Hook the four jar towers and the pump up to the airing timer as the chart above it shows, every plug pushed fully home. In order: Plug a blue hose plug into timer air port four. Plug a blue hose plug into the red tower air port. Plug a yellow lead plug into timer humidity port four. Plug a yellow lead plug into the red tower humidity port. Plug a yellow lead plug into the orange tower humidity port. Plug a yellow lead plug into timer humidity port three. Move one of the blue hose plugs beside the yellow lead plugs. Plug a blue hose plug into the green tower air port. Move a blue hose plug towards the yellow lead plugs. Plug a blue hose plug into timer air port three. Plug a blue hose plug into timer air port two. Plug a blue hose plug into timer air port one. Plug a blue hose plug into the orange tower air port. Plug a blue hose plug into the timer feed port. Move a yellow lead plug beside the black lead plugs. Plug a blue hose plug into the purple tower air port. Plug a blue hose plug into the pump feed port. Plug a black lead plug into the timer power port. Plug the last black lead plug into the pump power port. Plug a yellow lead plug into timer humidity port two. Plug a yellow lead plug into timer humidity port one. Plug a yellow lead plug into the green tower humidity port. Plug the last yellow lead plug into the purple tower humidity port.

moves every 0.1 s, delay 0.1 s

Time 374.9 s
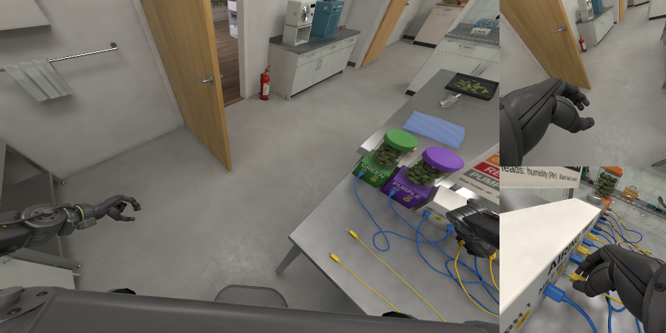C551 R688653296528593526569500428009t513528604i520549606m505550605r492536547l482535543e628569249 L407629313538593501501500400021t512478605i520444606m505444605r492466556l482467550e375535241 E504550

Ri498490497
hold
hold
hold
Rt503520493
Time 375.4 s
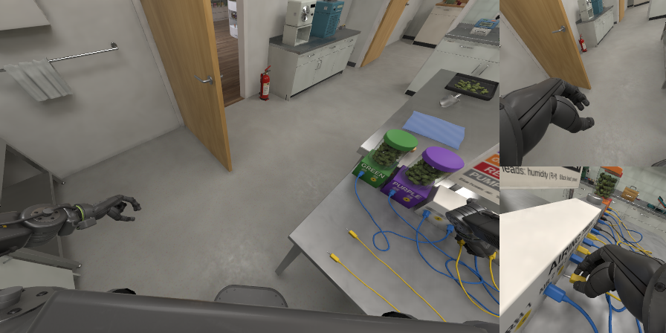C551 R688653296528593526569500427009t511528604i521548606m505550605r492536547l482535543e628569249 L407629313538593501501500400021t512478605i520444606m505444605r492466556l482467550e375535241 E504550

hold
hold
R499499499
hold
hold
Rt504520492i497490496
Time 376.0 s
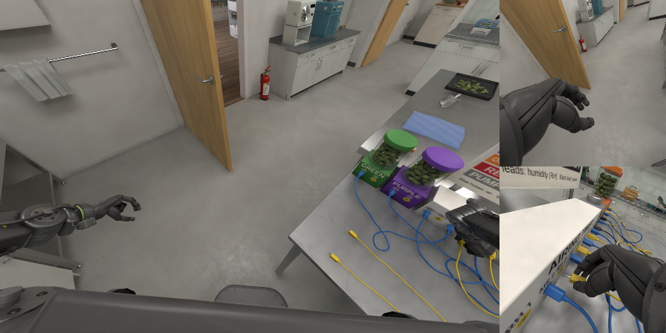C551 R688653296528593526569500428009t511528604i521548606m505550605r492536547l482535543e629569249 L407629313538593501501500400021t512478605i520444606m505444605r492466556l482467550e375535241 E504550

hold
R500499499
hold
hold
R500499499501506499500
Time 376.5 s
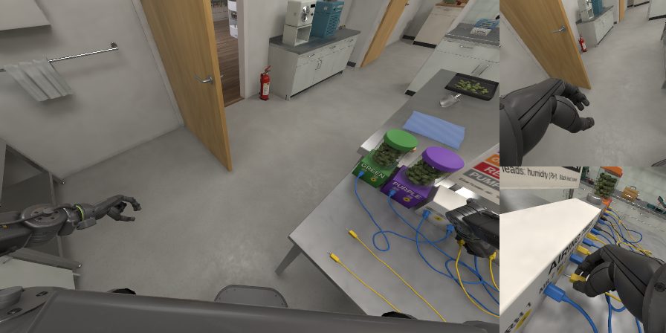C551 R688653296528593526569500428009t512528604i520549606m505550605r492536547l482535543e629569249 L407629313538593501501500400021t512478605i520444606m505444605r492466556l482467550e375535241 E504550

R500499499502511498500
R501499501502511498500
R504499502
R506499505
R507499505
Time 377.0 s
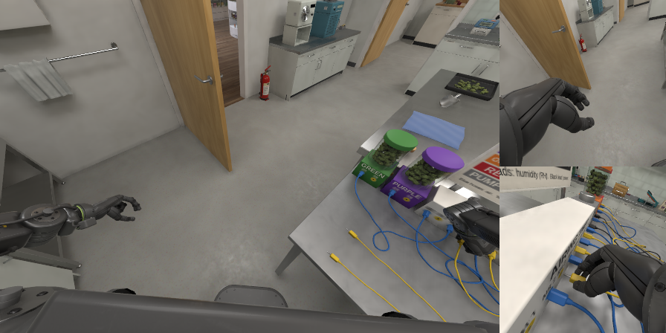C551 R689653297532592524561500421009t512528604i520549606m505550605r492536547l482535543e628571252 L407629313538593501501500400021t512478605i520444606m505444605r492466556l482467550e375535241 E504550

R506499504500501500500
R503499502
hold
Rt505523491i498488495m500490495
Rt506525489i498486494m499489494
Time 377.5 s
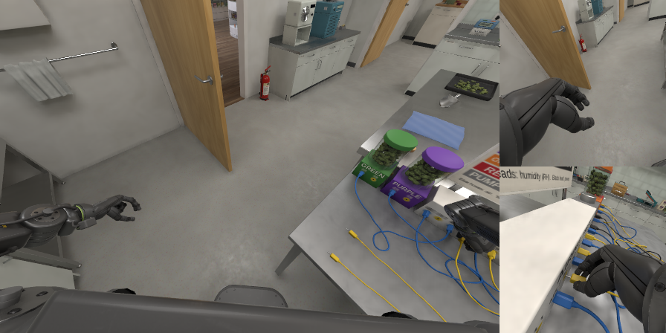C551 R691652298532592524560500420009t511528604i520549606m505550605r492536547l482535543e627573254 L408629313538593501501500400021t512478605i520444606m505444605r492466556l482467550e375535241 E504550

Rt506528487i497485493m499487493
Rt507533483i496483492m499485492
R501500503501503499500t509542472i495478488m499480488
R502501505502506498500t509543470i496477486m498479487
R503502506504506496500t510544469i494475486m496478486
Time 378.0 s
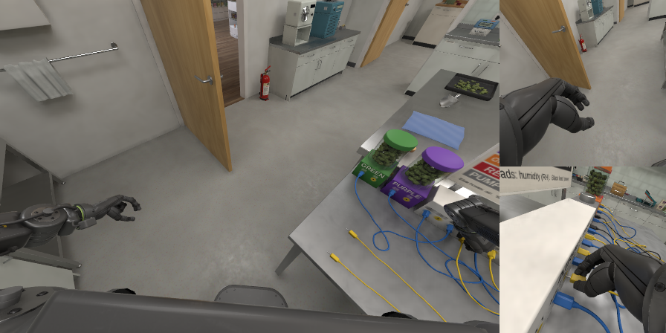C551 R691652299533592524559500419007t511529604i520548605m507550604r492536547l482535543e627573255 L408629313538593501501500400021t512478605i520444606m505444605r492466556l482467550e375535241 E504550

R504503506505502495500
R505502504503498497500
R507500505500496500500
R508499506498498503500
R508499508497501504500
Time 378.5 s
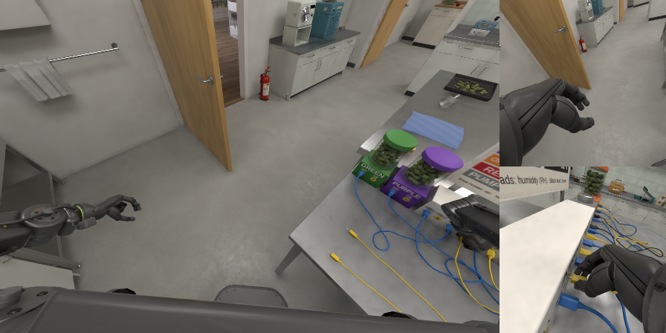C551 R693653300536590526558500418007t510529604i520548605m505550604r492536547l482535543e626575257 L408629313538593501501500400021t512478605i520444606m505444605r492466556l482467550e375535242 E504550

R506501508499502502500t511544469i495476487m498478487
R505502507501502499500
hold
R504503506502500498500
hold
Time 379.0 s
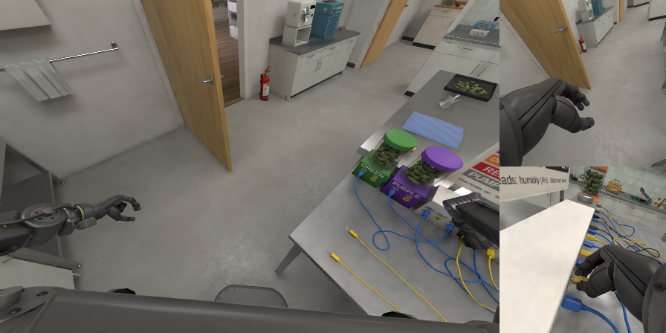C551 R694652301535591523556500417006t506530603i519547605m505550604r492536547l482535543e625576260 L408629313538593501501501400021t512478605i520444606m505444605r492466556l482467550e376535242 E504550

hold
hold
R501501502t511535481i497481491m499482491
R500500500t503513496i499493498m499494498
R499500499t500499500i500501500m501500500
R499500499500498501500t500499500m501501500
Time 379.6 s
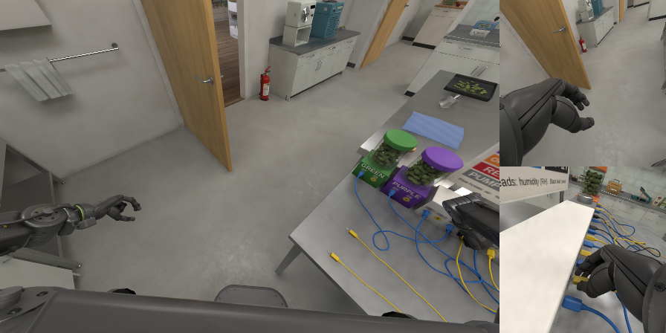C551 R693652301536590524556500417007t505529603i519548606m504551605r492536547l482535543e625575259 L408629313538593501501500400021t512478605i520444606m505444605r492466556l482467550e375536242 E504550

R495501496498493503500t501499499i500501499m501501499
R491502493496488505500t501499499i500502499m500502499
R491502492496489505500t502495500i500504500m500504500r500499501l500500501
Rt504495501i500504500m500505500r500498503l501498502e504491493
Rt505497502m500502501r500499505l500498505
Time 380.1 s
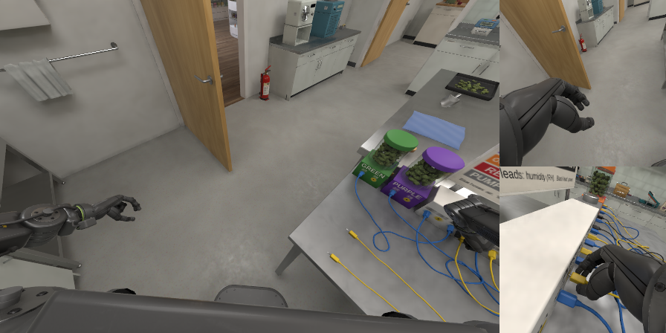C551 R691653299531592524563500422015t506526603i519552605m505554604r492536547l482535543e627573254 L407629313538593501501500400021t512478605i520444606m505444605r492466556l482467550e375535241 E504550

Rt506502501i501497500m500498500r500499507l501498506
Rt504505501i501495500m500496501
Rt502506500i500495500m500495500
Rt500505500i500498500m500495500
Rt500501500i499500500m500495500
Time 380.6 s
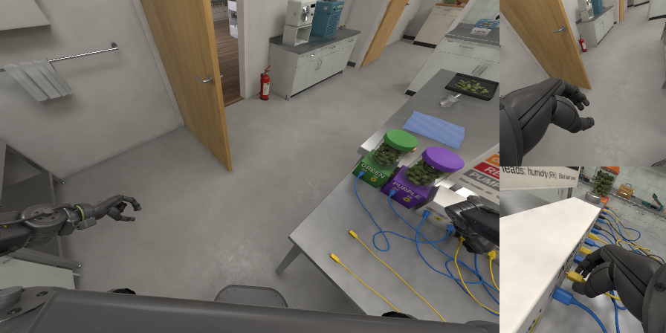C551 R690653298529593524565500424013t512526605i520551606m505553605r492534555l482532550e627571253 L407629313538593501501500400021t512478605i520444606m505444605r492466556l482467550e375535241 E504550

Rt500502500i500498500m500499500
Rt502520493i498489496m499492496r500500499l500501499
Rt505536480i497480491m499484490r500500498l500500498
Rt508545468i495475487m499478486
Rt508543469r500500498l501500498
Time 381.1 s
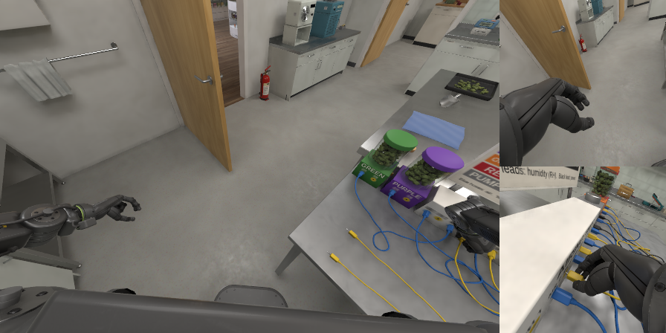C551 R690653298529593524565500424009t512529604i518550605m505550605r492534554l482533549e627571253 L407629313538593501501500400021t512478605i520444606m505444605r492466556l482467550e375535241 E504550

Ri499474486r500500498l501500498
R500499499m499478486r500500498
R500499501t506541471r500500498l500500498
R500499504500504500500
R501499506501508499500r500500498l500500498
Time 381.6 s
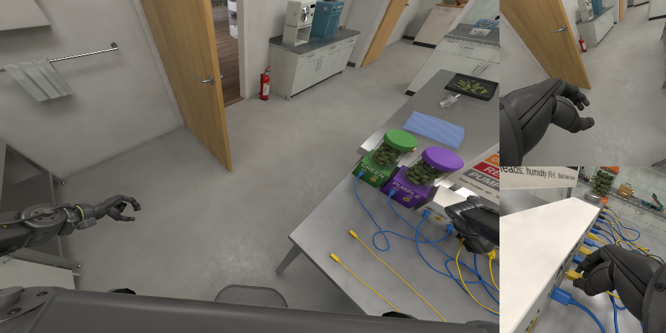C551 R690653298529593524565500424007t514531604i520550606m504550605r492534551l483533546e627571254 L407629313538593501501500400021t512478605i520444606m505444605r492466556l482467550e375535241 E504550

R502500507502506497500
R505501507503502496500
R507501507502497498500r500501498l500501499
R509500507501495500500
R507499507500497502500
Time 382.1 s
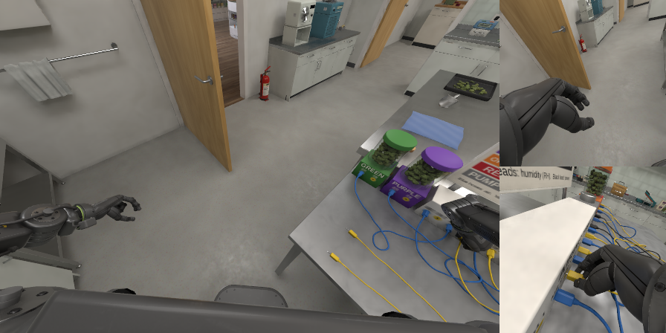C551 R691653300532592524560499420007t512531604i520550606m504550605r492534549l482533544e626574257 L408629313538593501501500400021t512478605i520444606m505444605r492466556l482467550e375536242 E504550

R505499507500500501500t508541470i495475487m500478487r499501499l500501499
hold
hold
hold
hold
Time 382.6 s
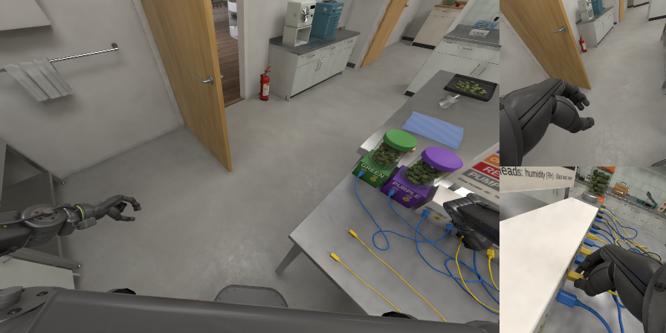C551 R692653300530593523561500421007t512531604i520550606m504550605r491535547l482534543e626574259 L408629313538593501501501400021t512478605i520444606m505444605r492466556l482467550e375536242 E504550

R502500502t506534480i497480491m501483491r500501500
R500499499t502513496i499493498m500494498
Rt500499500i501500500m501500500r500499500
R499498498t501498500i502500500m503502500r500499500
R496488496t500498500i501501500m501502500
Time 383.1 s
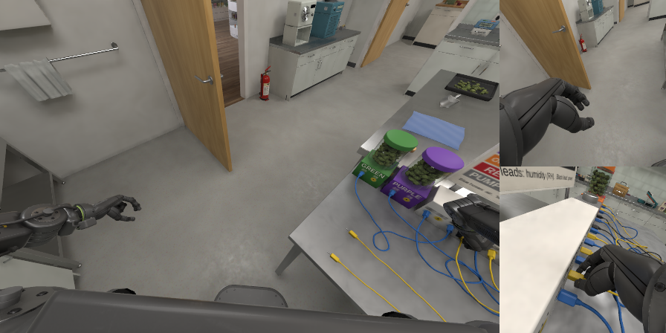C551 R691653299531592523561500421008t512531604i519552606m502551605r491535547l482534543e626573256 L408629313538593501501500400021t512478605i520444606m505444605r492466556l482467550e375536241 E504550

R491476493t500498500i500501500m501502500
R482461485t500497500i500503499m500503500
R475452478500498500500t500496500m501503500r500500501l500500501
R473452472500487500500i500501499m501501500r500499503l500499504
R475459470500475501500t501496500i500501500m501501500
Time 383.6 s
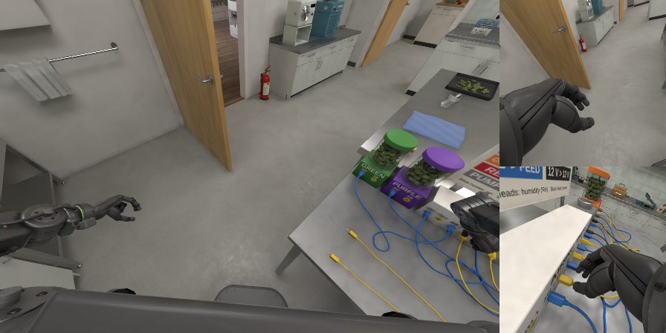C551 R687644296531592524562500421016t512526604i519555606m503555605r491535548l482534543e630564246 L407629313537593501501500400021t512478605i520444606m505444605r492466556l482467550e374535241 E504550

R482473473500465501500m501501500r500499506
R488485478500459501500l501499503
R493494482499456501500
R496498484499454501500e494474466
R497499485499454501500r500501501l500500501
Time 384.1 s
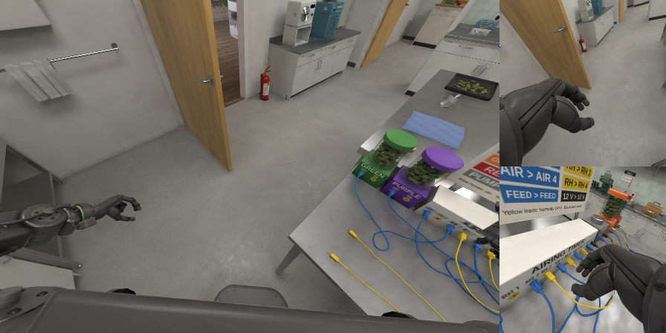C551 R680633287519592534589499454021t513522604i519556606m505556605r492533554l482533548e631548227 L407629313538593501501500400021t512478605i520444606m505444605r492466556l482467550e375536242 E504550

R498499485500454501500l500500501
R498499485500454501500l500500501
R499499485500453501500
R498499485500453500500
R498500485499453500500
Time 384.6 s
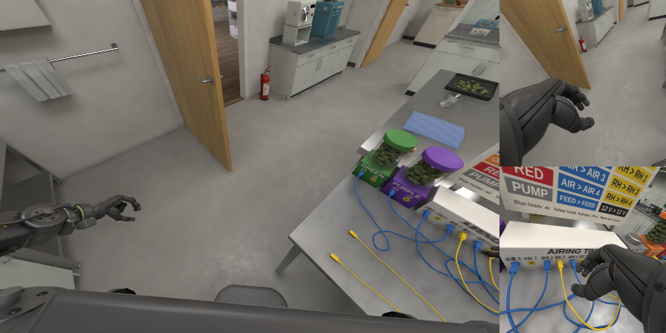C551 R679633283495592538599500514021t513522604i519556606m505556605r492534555l482532550e629541218 L407629313538593501501500400021t512478605i520444606m505444605r492466556l482467550e375536241 E504550

R498500485499454500500
R498500485499454500500
R498499486500454500500
R498499488500456500500
R498499490500461500500
